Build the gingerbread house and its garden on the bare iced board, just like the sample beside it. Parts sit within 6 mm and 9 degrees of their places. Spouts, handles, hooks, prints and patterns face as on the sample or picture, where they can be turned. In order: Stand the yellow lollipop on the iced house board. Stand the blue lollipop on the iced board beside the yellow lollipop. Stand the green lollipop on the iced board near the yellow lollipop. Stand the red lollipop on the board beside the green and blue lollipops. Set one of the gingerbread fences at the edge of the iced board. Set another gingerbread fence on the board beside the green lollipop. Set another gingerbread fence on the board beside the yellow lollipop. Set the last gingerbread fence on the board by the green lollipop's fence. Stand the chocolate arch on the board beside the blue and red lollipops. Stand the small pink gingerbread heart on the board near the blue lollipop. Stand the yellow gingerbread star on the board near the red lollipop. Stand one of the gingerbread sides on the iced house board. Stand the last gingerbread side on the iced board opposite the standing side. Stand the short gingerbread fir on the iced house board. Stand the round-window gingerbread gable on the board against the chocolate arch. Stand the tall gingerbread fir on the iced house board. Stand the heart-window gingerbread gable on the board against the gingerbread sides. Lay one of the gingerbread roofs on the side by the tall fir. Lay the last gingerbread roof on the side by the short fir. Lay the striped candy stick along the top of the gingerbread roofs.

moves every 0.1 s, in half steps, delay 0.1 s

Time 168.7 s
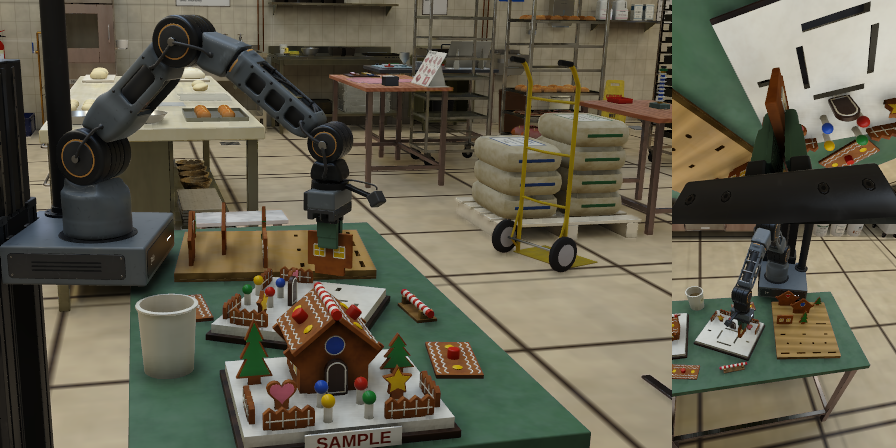C514 R496607637500600500465500406007e427512663

R505548465500490500500
R504532488
R502512499
R499500503499500498500
hold
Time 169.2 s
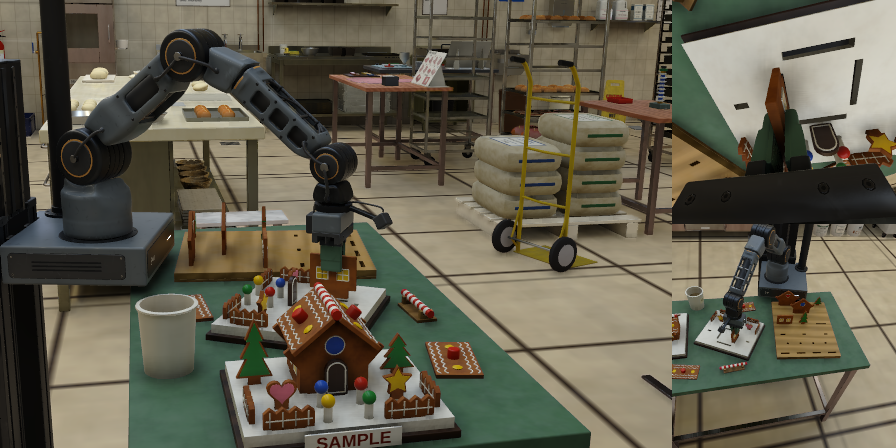C514 R497615630500600500471500404007e432518657

R500500500
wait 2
R498502501
R498506501
R498510501
R500516500
